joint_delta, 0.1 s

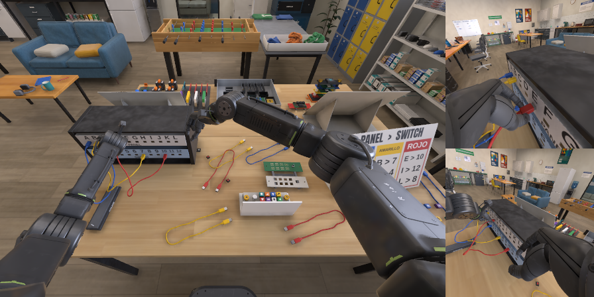R joints 73 12 -77 70 83 -47 29, 584 116 307, -28 44 -85, 84 54 0, 12, tips 13 22 105, 13 57 105, 6 36 62, -8 34 56, -18 33 50. L joints 33 32 -21 68 -4 -66 110, 651 452 180, 56 -4 -83, -7 -100 0, 5, tips 13 -27 104, 13 -52 105, 5 -37 60, -8 -34 53, -18 -33 48. Torso joints 923. Base. Head 0 48. Camera 135 2 741, 67 0 -75, 0 -100 0

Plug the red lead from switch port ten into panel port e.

Rt500500500i500500500m500500499r500500500l500500500 L449517518547491545535498t499500500i501502500m500500500r500500500l500500500 B500500500
